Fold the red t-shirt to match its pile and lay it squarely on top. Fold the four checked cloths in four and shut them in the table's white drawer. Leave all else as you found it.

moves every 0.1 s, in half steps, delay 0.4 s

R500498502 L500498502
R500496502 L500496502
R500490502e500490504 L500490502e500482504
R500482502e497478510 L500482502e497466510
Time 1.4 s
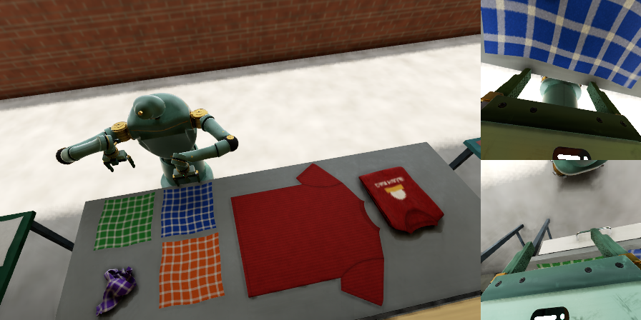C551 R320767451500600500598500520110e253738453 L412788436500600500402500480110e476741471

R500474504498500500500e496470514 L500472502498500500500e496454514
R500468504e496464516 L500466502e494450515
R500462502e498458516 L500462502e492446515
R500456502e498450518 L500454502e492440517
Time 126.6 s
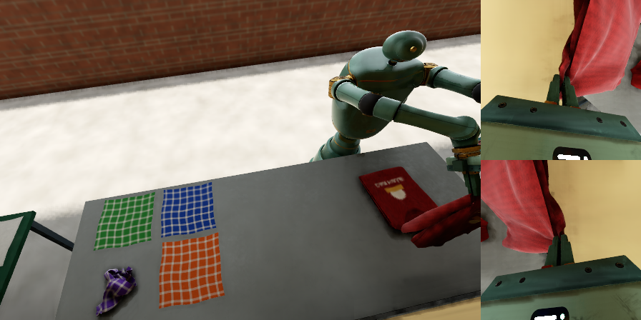C551 R686677347518562423514421440004e625655439 L730677358517562423487579560007e755661461

R500504496498500500500 L501504494498500500500
R501514488496500500500 L502514486496500500500
R505526478494500497500 L503526478494500499500
R505534472494500497500 L505534472494500499500
R505538474492500499500 L505538472492500499500
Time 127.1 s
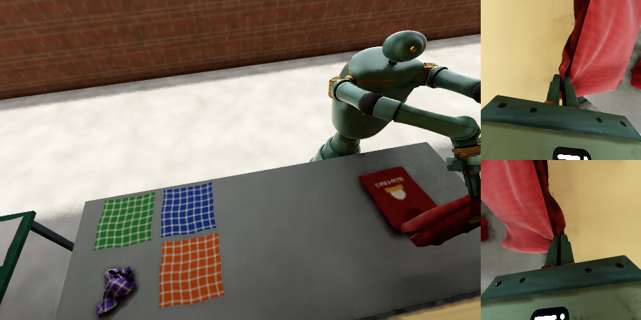C551 R686678347518561423514421440004e625655439 L730678357517561423487579560007e755662461

R505540478492500499500 L505542476492498499500e491522491
R504544482494500497500 L504542482494498499500e494518495
R504544486496500498500 L502544486496500500500
R503546490 L501546490
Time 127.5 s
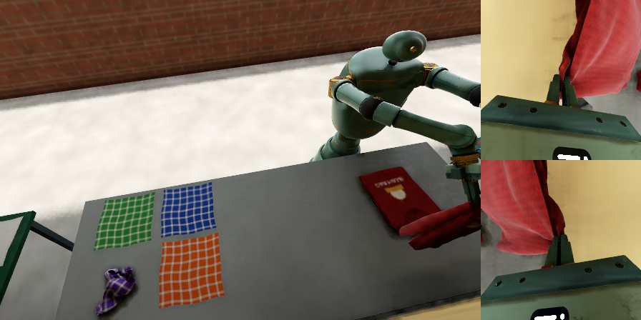C551 R687685342518559421513419443004e627660437 L731685352518559421487581557007e752667459

R503548492 L501548492
R501548494498500500500 L501548494
R500548496 L500548496
R500538498 L500538498
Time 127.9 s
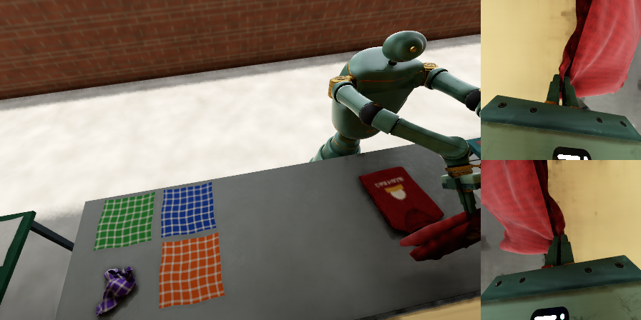C551 R688694338518556419512417445004e628666435 L731694348518556419487583555007e752671458

R500526500 L500528500
R500514502 L500512502
hold
hold
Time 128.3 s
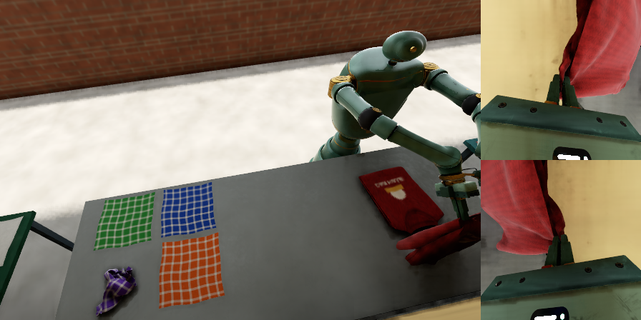C551 R688705337518556419512417446004e629672434 L732705346518556419487583555007e751676457

hold
hold
hold
L502498502
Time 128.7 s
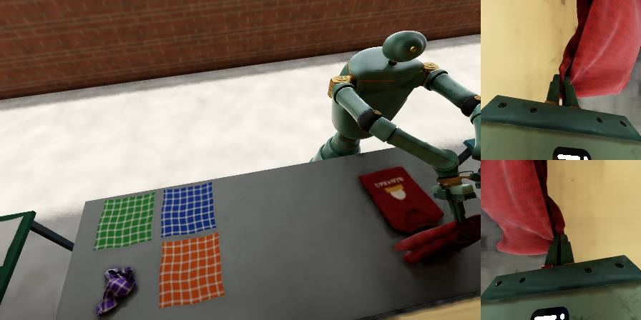C551 R688706337518556419512417445004e629673434 L732706347518556419487583555007e751677457

hold
hold
hold
R496500520502500500500 L495500522502500500500
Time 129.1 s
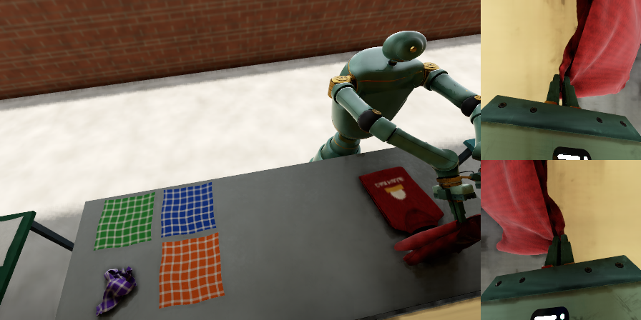C551 R688706337518556419512417445004e629673434 L732706347518556419487583555007e752677457

R491504541506500501500 L491504543504500500500
R484508567510500503500 L486508569508500501500e558480517
R482514585512500503500 L484514585512500501500e560476521
R479520592514498504500 L483518595514502502500
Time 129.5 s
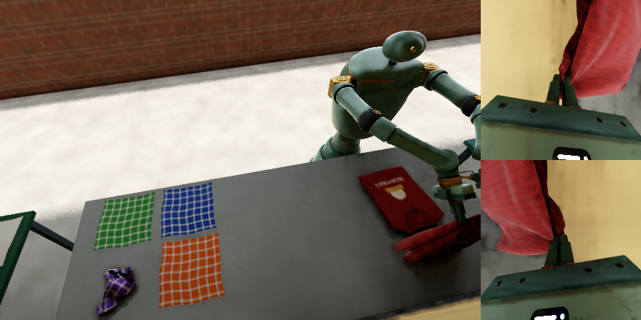C551 R688707338518556419512417445004e627672434 L731706348518557420487582555007e753677458

R479522594516498504500 L481520594514502502500
R481526594516496504500 L481526594516504502500
R481530592516494504500 L483530593516506504500
R481534592518492504500 L485532593518508504500
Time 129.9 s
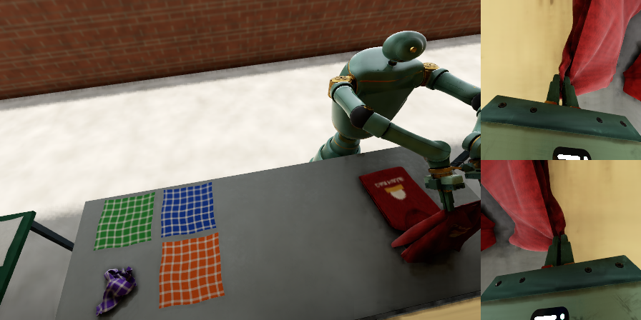C551 R685709353518562424514422440004e616666435 L728709364517562423487578560007e766673462

R482538590517492506500 L483536591518510502500e534492520
R484544589517486506500 L484542589518512502500e532494520
R484550585517482506500 L484548585518516502500
R484554583517480506500e469508506 L484554583518518502500
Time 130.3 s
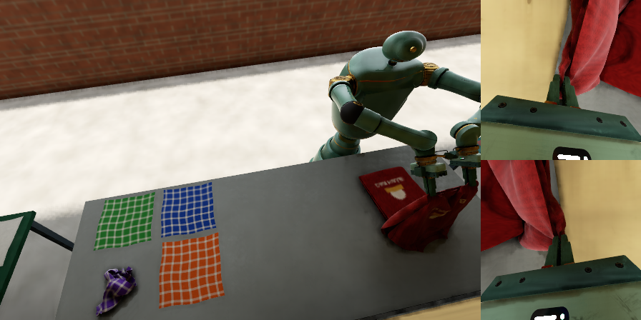C551 R681716375520571432520430432004e605663437 L724716385512571431488570570007e775672466

R485558579517478506500e471508507 L484558583518520500500
R485560579515478508500e471514505 L487560581516520500500
R485564579515476508500 L487562579516522500500
R485564575513476508500 L488564573516524500500
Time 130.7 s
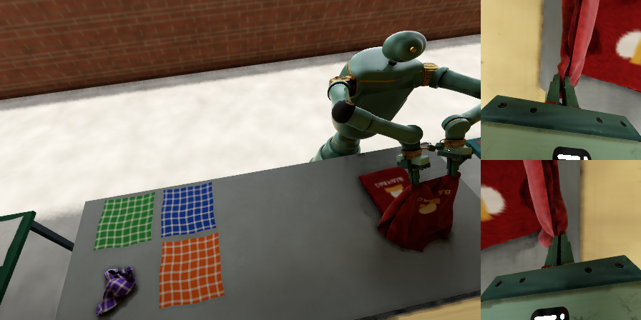C551 R678725390524578442530437428004e598664439 L722725400505577437495563577007e782673470

R488564571513474508500 L486564569514526500500
R489554557511478507500 L489552557512522499500
R491540541507484505500 L493540543508516499500
R495520522 L495522524506508499500
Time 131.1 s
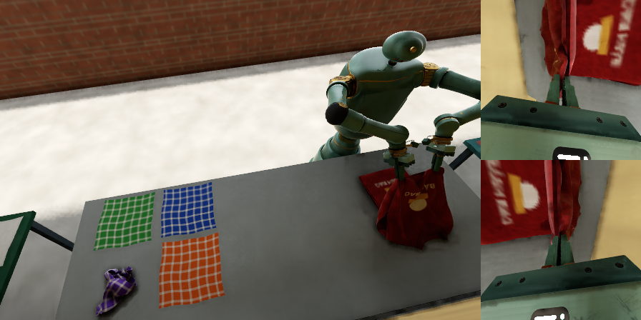C551 R675738405528584454545446429004e593668440 L719738416496584446508555583007e788678473

hold
R500500502
hold
hold
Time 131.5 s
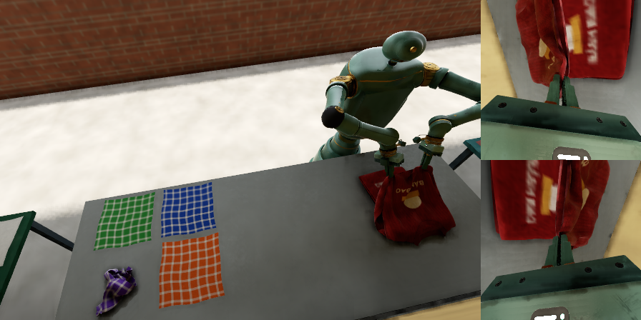C551 R674747414530587462554451432004e591671440 L717747425490587452518549585007e790683475

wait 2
R497506510502496502500 L499506508500504500500
R496516518504492502500 L498516516502506500500
R495528528504490502500 L497526528504510498500
R494534534504488502500 L494534534506514499500
R492538537504486504500 L494538536506516499500
